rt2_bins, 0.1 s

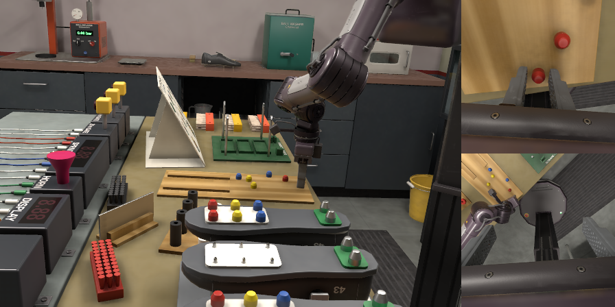R 376 23 589, 0 0 -100, 0 -100 0, 110. L 268 182 20, 0 0 -100, 40 -92 0, 27. Base. Camera -238 1269 487, 54 -78 -32, -81 -58 5

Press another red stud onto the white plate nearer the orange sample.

0 128 128 128 128 128 128 0 128 128 128 128 128 128 255 128 128 128
